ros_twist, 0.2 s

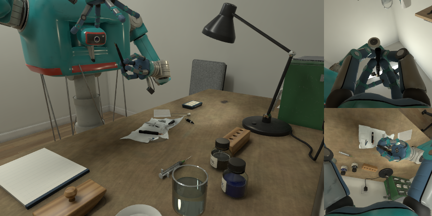R 372 -97 350, 8 24 -97, 24 94 25, 126, tips 0 -105 99, 104 0 100, 0 103 101, -104 0 101. L 381 -56 238, 10 -98 17, 93 3 -37, 11, tips 0 13 121, 12 0 121, 0 -12 121, -12 0 121. Camera 930 -500 315, -63 72 -31, 75 66 -1

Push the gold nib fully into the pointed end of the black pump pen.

right_twist: {linear: {x: 0.038, y: 0.061, z: -0.003}, angular: {x: -0.43, y: 0.04, z: -0.32}}
right_gripper: {position: 0.126}
right_thumb: {thumb_x: 0.000, thumb_y: 0.000, thumb_z: 0.000}
right_index: {index_x: 0.000, index_y: 0.000, index_z: 0.000}
right_middle: {middle_x: 0.000, middle_y: 0.000, middle_z: 0.000}
right_ring: {ring_x: 0.000, ring_y: 0.000, ring_z: 0.000}
left_twist: {linear: {x: 0.038, y: 0.005, z: 0.017}, angular: {x: -0.62, y: 0.01, z: 0.03}}
left_gripper: {position: 0.000}
left_thumb: {thumb_x: 0.000, thumb_y: 0.000, thumb_z: 0.000}
left_index: {index_x: 0.000, index_y: 0.000, index_z: 0.000}
left_middle: {middle_x: 0.000, middle_y: 0.000, middle_z: 0.000}
left_ring: {ring_x: 0.000, ring_y: 0.000, ring_z: 0.000}
